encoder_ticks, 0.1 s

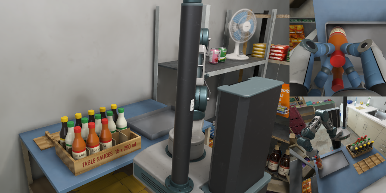R joints 56 -7 17 98 0 65 -96, 403 -432 170, 0 0 -100, 70 72 0, 23, tips 0 -21 158, 21 0 158, 0 21 158, -21 0 158. Torso joints 589. Base. Camera -469 641 613, 73 -60 -32, -63 -78 1
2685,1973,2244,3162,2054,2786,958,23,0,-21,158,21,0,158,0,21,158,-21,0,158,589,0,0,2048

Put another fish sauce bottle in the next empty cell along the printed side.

2685,1973,2243,3165,2054,2784,959,5,0,4,141,-18,0,129,0,-17,129,17,0,130,589,0,0,2048
